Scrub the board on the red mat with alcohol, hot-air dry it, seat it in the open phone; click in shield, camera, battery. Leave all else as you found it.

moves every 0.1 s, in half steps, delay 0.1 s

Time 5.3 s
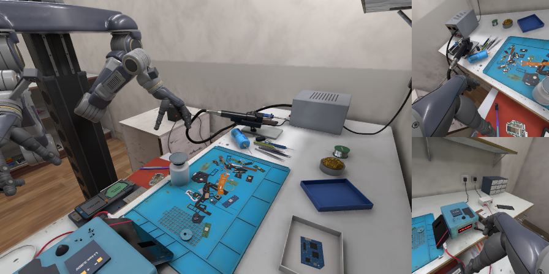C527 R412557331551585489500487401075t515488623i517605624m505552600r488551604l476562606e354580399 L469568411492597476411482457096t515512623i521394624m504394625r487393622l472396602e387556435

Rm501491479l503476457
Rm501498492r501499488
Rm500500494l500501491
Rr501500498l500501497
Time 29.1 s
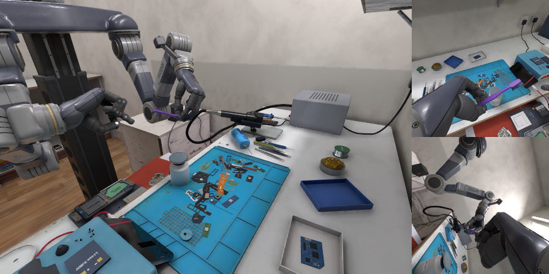C527 R454543361572562532521437574000t521545581i518548625m506544574r490540566l478539560e377572369 L482551389466590472420488558006t515464624i524444626m507443626r490457556l478458551e447565449

R528514483504510534500 L519508494519502470500
R529516487503512532500 L521510494519502470500
R531516493501510532500 L519510494519502472500
R534518500501508526500 L517510494519502472500
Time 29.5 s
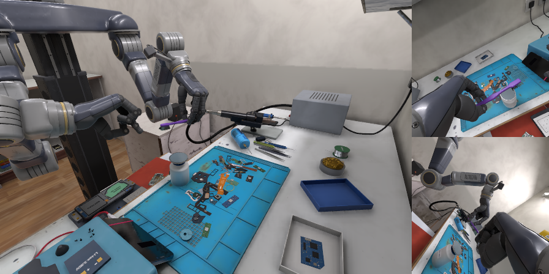C527 R461548357554579529545444570000t521545581i518548625m506544574r490540566l478539560e382568363 L488554387491599489419498558006t515464624i524444626m507443626r490457556l478458551e449564449

R537520510502506518500 L517514494519500472500
R540522520502506514500 L512522497514500478500
R541524526501504512500 L508530499509500487500
R542524532501504510500 L504538502
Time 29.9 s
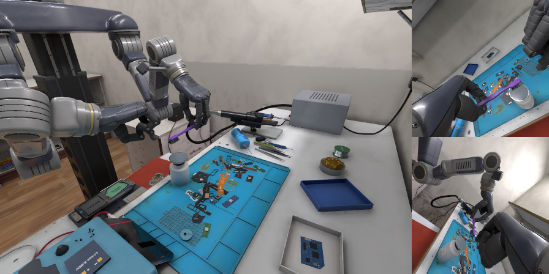C527 R468553359545585528554449567000t521545581i518548625m506544574r490540566l478539560e385566363 L491558387506600500419505559006t515464624i524444626m507443626r490457556l478458551e448566451

R542524532501504510500 L500542502
R535520526499504508500 L498526502
R526514519499502506500
R511506511
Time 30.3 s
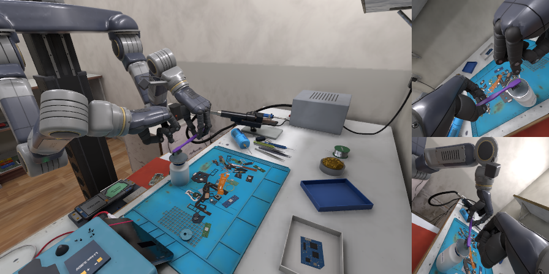C527 R477558365539588527559453566000t521545581i518548625m506544574r490540566l478539560e388566365 L492565387507600501419505558006t515464624i524444626m507443626r490457556l478458551e445568454

R500500504
hold
hold
hold
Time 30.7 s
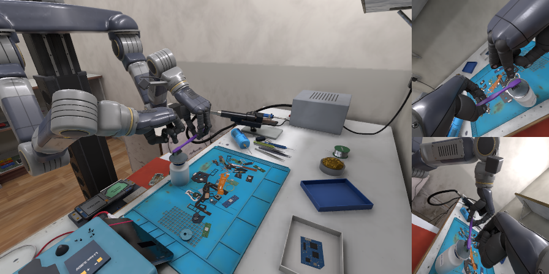C527 R478559366539588527559453566000t521545581i518548625m506544574r490540566l478539560e389566365 L492565387507600501419505558006t515464624i524444626m507443626r490457556l478458551e445568454

hold
R500498502 L500498502i498511496m499510495
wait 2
R498498500
hold
R498500502 L498500502
R501510506 L498506500498502500500
